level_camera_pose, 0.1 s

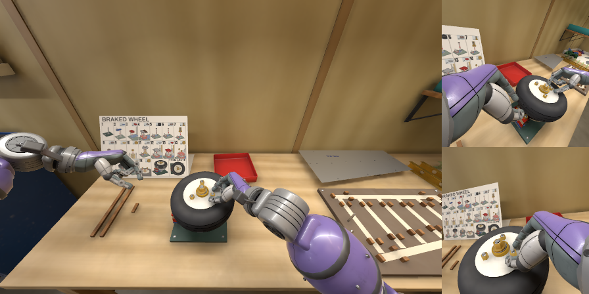R -20 368 289, -71 69 16, 14 -9 99, 11, tips 18 29 124, 15 65 126, 7 43 74, -10 40 66. L -247 313 290, 67 67 -32, -43 0 -90, 9, tips 15 -30 125, 15 -64 125, 6 -44 74, -10 -40 66. Base. Head 0 34. Camera 1359, 0 56 83, 100 0 0
R495592322429569516514491599011t500500500i500500500m500500500r500500500 L438578323567567468457500410009t500500500i500500500m500500500r500500500 B500500500 E500500

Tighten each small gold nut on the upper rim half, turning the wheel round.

R495593322430569516514491599010t491501500i500498500 Lt500501500
